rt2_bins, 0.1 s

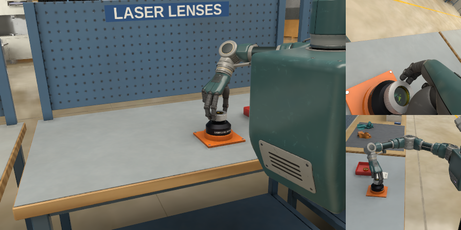R 576 -167 94, 0 0 -100, -36 93 0, 66, tips 15 6 124, 24 87 126, 7 87 126, -10 40 66, -22 39 60. Base. Camera -269 458 432, 84 -44 -31, -48 -88 -4

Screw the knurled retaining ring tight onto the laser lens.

0 129 128 128 127 128 171 78 128 128 128 128 128 128 128 128 128 128 128 128 128 128 128 128 128 128
